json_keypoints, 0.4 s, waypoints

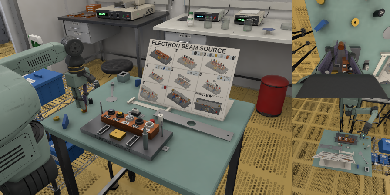R 625 234 92, 1 1 -100, 100 0 1, 18. Base. Camera 40 -482 595, 72 49 -49, 54 -84 -5
{"arm": {"points": [624.5, 233.3, 212.0, 606.0, 234.3, 91.9, 644.3, 234.3, 92.1]}, "base": [0.0, 0.0, 0.000]}

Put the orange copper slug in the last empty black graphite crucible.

{"arm": {"points": [636.4, 84.8, 236.1, 619.5, 84.9, 116.0, 654.1, 85.0, 116.1]}, "base": [-0.1, -0.2, 0.000]}
